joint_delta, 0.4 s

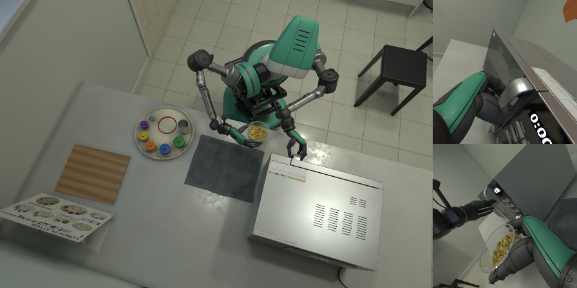R joints 62 141 -61 130 39 51 142, 432 -316 168, 16 97 -19, 99 -17 -2, 96, tips 13 -15 122, 20 107 124, 4 101 126, -13 99 122, -28 101 104. L joints 136 -13 -88 70 44 -85 152, 647 -238 219, 63 -58 -52, -69 -73 -2, 20, tips 16 -30 123, 21 -63 124, 4 -69 126, -13 -66 121, -28 -63 109. Torso joints 52. Base. Camera 856 -769 1522, -32 17 -93, 47 88 0

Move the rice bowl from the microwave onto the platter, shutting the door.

R500501500500500501501493t505549504i499471505m501492501r501496501l500500500 L493507500505486511519504t500503500i500498500m500497500r500498500l500497500 B500500500
